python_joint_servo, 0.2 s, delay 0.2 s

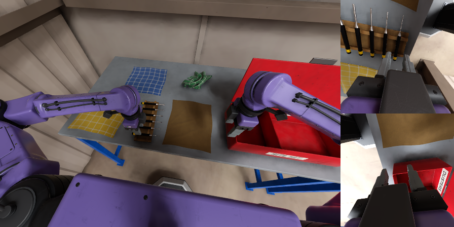R joints 87 62 107 131 -36 -127 24, 373 -190 172, 0 0 -100, 100 2 0, 50. L joints 96 66 83 137 -56 -106 17, 350 192 92, 0 0 -100, -100 -5 0, 32. Torso joints 741. Base. Head 9 56. Camera 120 11 594, 55 8 -83, 15 -99 0
right.servo_j([1.526, 1.076, 1.866, 2.284, -0.633, -2.216, 0.419])
right.gripper.move(0.050)
left.servo_j([1.669, 1.149, 1.452, 2.394, -0.978, -1.847, 0.305])
left.gripper.move(0.032)
torso.move(0.741)
base.move(0.000, 0.000, 0.000)
head.move(0.151, 0.978)

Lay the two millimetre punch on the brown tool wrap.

right.servo_j([1.526, 1.074, 1.865, 2.282, -0.633, -2.216, 0.420])
left.servo_j([1.650, 1.149, 1.441, 2.392, -1.014, -1.827, 0.296])
base.move(0.000, 0.000, -0.001)
head.move(0.151, 0.976)
